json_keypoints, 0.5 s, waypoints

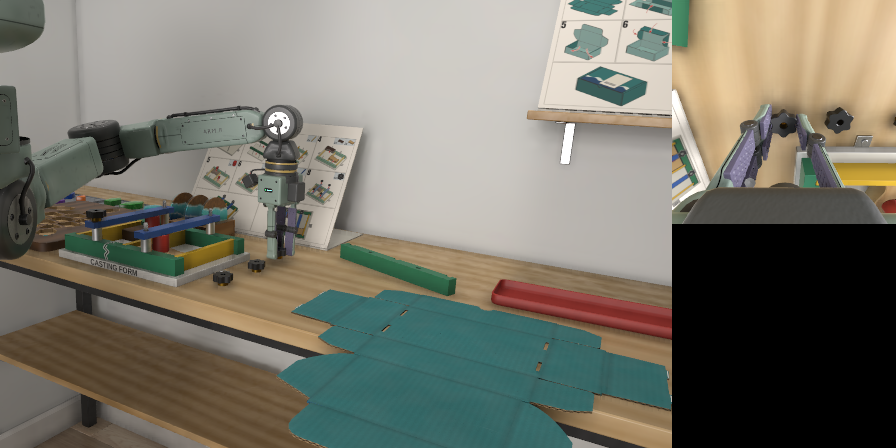R 701 -171 881, 0 0 -100, -100 0 0, 31. Base. Camera -202 -747 1173, 87 44 -22, 46 -89 6
{"arm": {"points": [701.6, -171.0, 1001.5, 726.8, -170.8, 881.4, 676.0, -170.7, 881.5]}, "base": [0.0, 0.0, 0.000]}

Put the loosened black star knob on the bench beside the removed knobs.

{"arm": {"points": [702.5, -169.8, 992.0, 735.6, -170.0, 871.8, 667.6, -169.5, 872.3]}, "base": [-0.1, 0.1, 0.000]}
